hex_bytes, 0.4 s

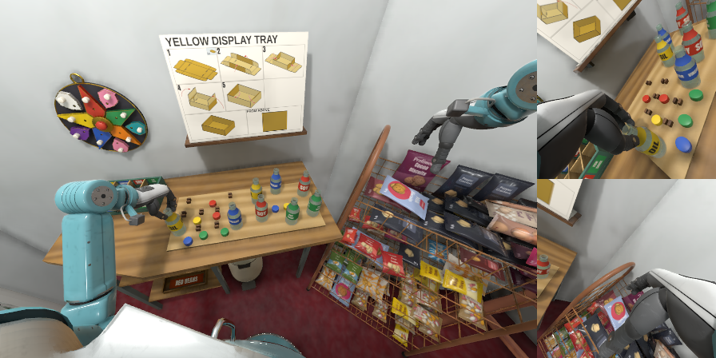R 382 257 354, 0 100 0, 26 0 96, 96, tips 15 -12 123, 21 106 124, 4 106 125. L -316 466 332, 1 100 2, -25 3 -97, 15, tips 15 -30 125, 22 -60 126, 4 -61 125. Base. Camera 595, 0 70 72, 100 0 0

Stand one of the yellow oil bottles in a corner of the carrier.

80080080080080080000080080080080080080080080080067F7AB60C7FC7F86F0FED8077E67F37FC8127F6800800800800800800
